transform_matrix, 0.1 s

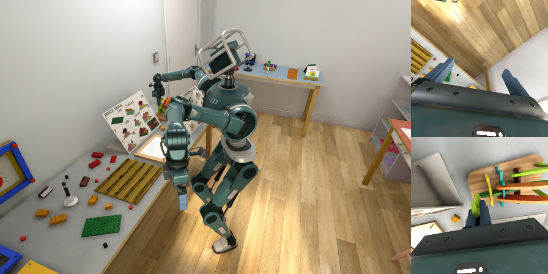R 338 -650 126, 1 1 -100, -63 -78 -1, 5. L 390 546 363, 0 0 -100, 0 100 0, 110. Base. Camera 470 1082 932, -24 -80 -55, -96 27 3
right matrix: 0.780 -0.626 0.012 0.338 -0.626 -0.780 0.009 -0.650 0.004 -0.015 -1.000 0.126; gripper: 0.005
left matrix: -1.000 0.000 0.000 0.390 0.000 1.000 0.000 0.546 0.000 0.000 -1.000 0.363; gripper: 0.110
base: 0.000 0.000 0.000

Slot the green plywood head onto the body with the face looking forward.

right matrix: 0.780 -0.626 0.006 0.338 -0.626 -0.780 0.003 -0.650 0.002 -0.006 -1.000 0.125; gripper: 0.000
